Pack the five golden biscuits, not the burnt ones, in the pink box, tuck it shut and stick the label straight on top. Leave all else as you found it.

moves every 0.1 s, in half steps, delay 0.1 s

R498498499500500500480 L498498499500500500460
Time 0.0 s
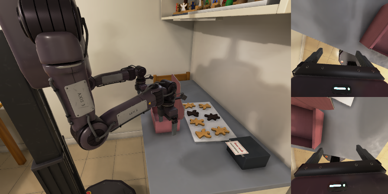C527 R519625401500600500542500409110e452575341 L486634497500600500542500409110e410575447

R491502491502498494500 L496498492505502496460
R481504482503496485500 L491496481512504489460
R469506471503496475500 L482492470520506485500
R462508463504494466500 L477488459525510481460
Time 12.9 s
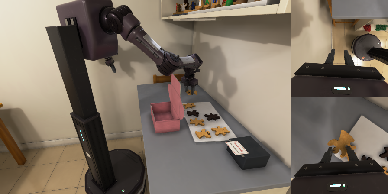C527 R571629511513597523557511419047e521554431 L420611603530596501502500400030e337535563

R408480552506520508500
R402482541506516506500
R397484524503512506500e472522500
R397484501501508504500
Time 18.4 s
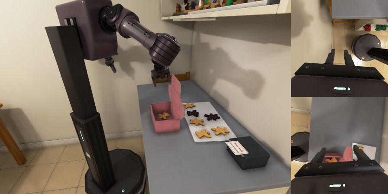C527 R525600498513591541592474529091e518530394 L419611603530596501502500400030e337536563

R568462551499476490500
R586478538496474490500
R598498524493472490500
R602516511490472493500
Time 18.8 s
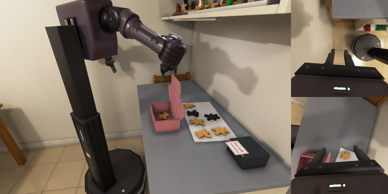C527 R543596507511591540582469548091e526534406 L419611603530596501502500400030e337535563

R598536496489474494500
R588552486487474496500
R572568476484472499500
R558580468482472501500
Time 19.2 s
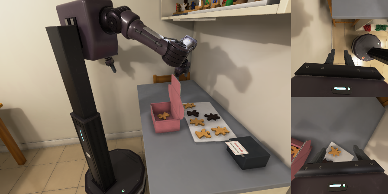C527 R563607505505595532569474567091e529537415 L420611603530596501502500400030e337535563

R542590463480472503500
R530594462479472504500
R518594462479472507500
R510590465477474508500
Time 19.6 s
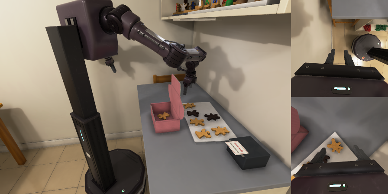C527 R571628497495598517554489584091e531542428 L420611602530596501502500400030e337535563

R504574473482480507500
R501554482489488506500
R499532487494494503500
R497510494497498500500
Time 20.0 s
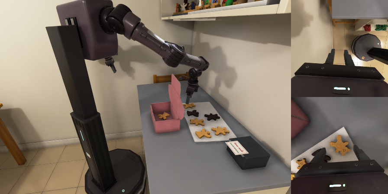C527 R571641494489599506544500590091e531544440 L420611603530596501502500400030e337535563

hold
hold
hold
R497516497500498500500
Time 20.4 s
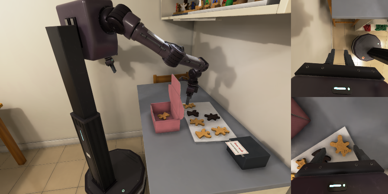C527 R571641493489599505544500590091e531544440 L419611602530596501502500400030e337535563

R494532497500496500500
R493532499
R496526499
R497524497
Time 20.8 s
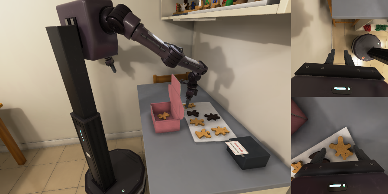C527 R570647493489599505542500591091e531546443 L420611603530596501502500400030e337535563

R497522497500498500500
hold
R499502499
hold
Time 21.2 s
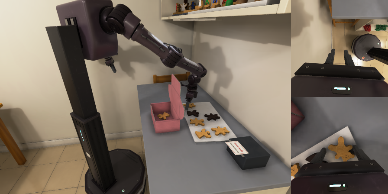C527 R571651493489599505542500591091e530547446 L419611603530596501502500400030e337535563

R496498499501500499497
hold
hold
hold
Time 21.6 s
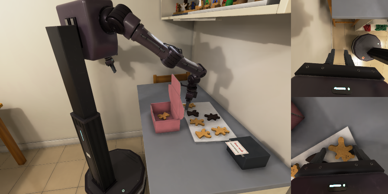C527 R570651493489599505542500591091e530547445 L419611602530596501502500400030e337535563

hold
R499498499500500500497
hold
R499498499500500500497
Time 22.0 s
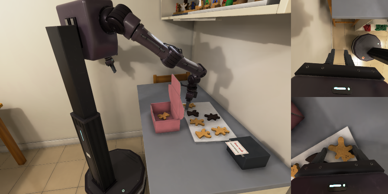C527 R570651493489599505542500591085e530547445 L419611603530596501502500400030e337535563

hold
R497498497500500500497
hold
R497498497500500500497
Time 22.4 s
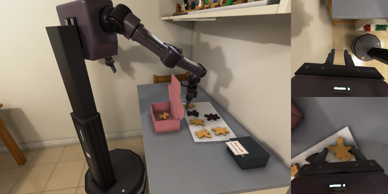C527 R570651493489599505542500591080e530547445 L419611603530596501502500400030e337535563

R499498499
R499498499500500500497
R499498499
hold
R499498499500500500497
hold
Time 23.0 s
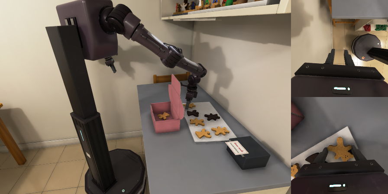C527 R570651493489599505542500591078e530547445 L419611603530596501502500400030e337535563

hold
R496480504
R490462516500502500500
R482452538504512499500
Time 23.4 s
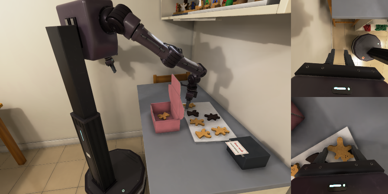C527 R570650494489599505542500591078e530546445 L420611603530596501502500400030e337535563

R473450561508524497500
R465454575511530497500
R457460582510534499500
R450466586510534499500
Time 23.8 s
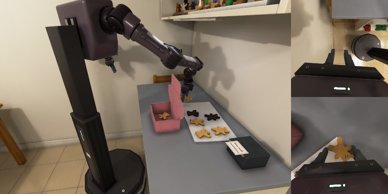C527 R564639508493599513558494581078e529548441 L419611602530596501502500400030e337535563

R443470585511534500500
R435472576510536501500
R426472565508536503500e470532516
R414472547507534504500
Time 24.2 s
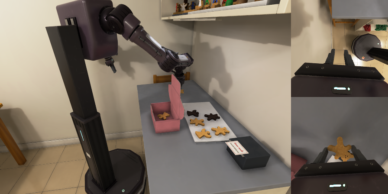C527 R551632527497598522577489562078e523554443 L419611603530596500502500400030e337535563

R407472525506534503500
R405472498504534504500
R407476472504534507500
R418482446503534506500
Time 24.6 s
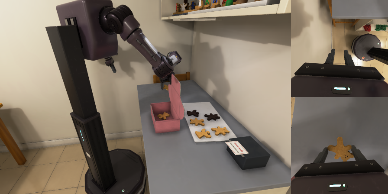C527 R530626531500597526591489539078e516560436 L419611603530595500502500400030e337535563

R431486425501534507500
R448488411501534507500
R462492402499534507500
R478498395497534506500
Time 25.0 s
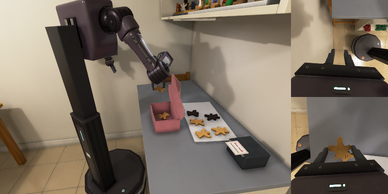C527 R516623514503596526599493514078e510558417 L419611603530595500502500400030e337535563

R490502394496534507500
R499504394496532507500e482450414
R506506393494532506500
R510512391492534506500
